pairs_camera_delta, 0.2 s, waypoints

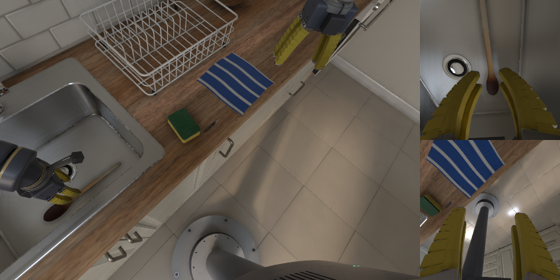R 230 -207 549, -14 48 87, 99 6 13, 88. L -430 147 628, -11 40 91, 70 68 -21, 36. Camera 1495, 11 -41 -91

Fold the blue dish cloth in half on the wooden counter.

R: position x=-15 y=-16 z=+38 rotation rx=-3.4 ry=+2.7 rz=+7.8 grip=-5 | L: position x=+15 y=-28 z=-47 rotation rx=-0.2 ry=+0.1 rz=-0.1 grip=-1
